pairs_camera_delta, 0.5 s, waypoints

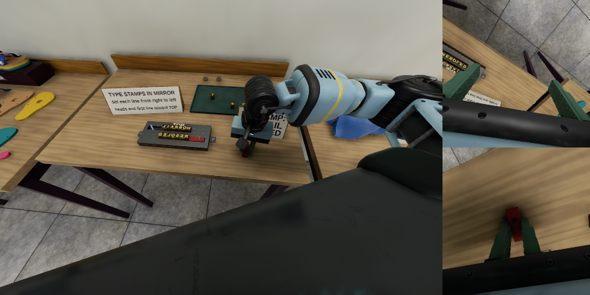R 86 3 505, -1 56 83, -97 -20 12, 18. L -363 -42 179, 0 56 83, -95 25 -17, 110. Base. Head -17 56. Camera 438, 0 -56 -83

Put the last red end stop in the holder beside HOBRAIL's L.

R: position x=+0 y=-15 z=-22 grip=-17 | L: position x=+0 y=+0 z=+0 | base forward=+0 left=+0 turn_left=+0.0 | head pan=-0.1 tilt=+0.0
